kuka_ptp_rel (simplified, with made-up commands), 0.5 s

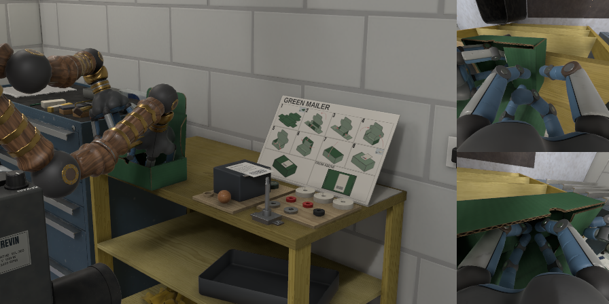R joints 6 30 -21 83 37 -94 -29, 756 -3 25, 12 49 -86, 59 67 46, 16, tips 0 -16 176, 19 0 178, 0 19 179, -19 -1 178. L joints -49 70 93 93 -47 -100 -86, 744 105 85, 14 -40 -90, -72 59 -37, 47, tips 0 32 179, 22 2 178, 0 -35 179, 26 0 113. Torso joints 402. Base. Camera -244 -1490 573, 64 72 -27, 74 -67 0

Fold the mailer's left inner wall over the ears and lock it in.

R: PTP_REL {A1 0.01, A2 -0.03, A3 0.00, A4 0.07, A5 -0.01, A6 -0.03, A7 0.01}
R: GRIP(51.0)
R: SET_thumb({thumb_x 0.0, thumb_y -1.2, thumb_z 1.1})
R: SET_ring({ring_x -0.6, ring_y 1.0, ring_z 0.3})
L: GRIP(47.5)
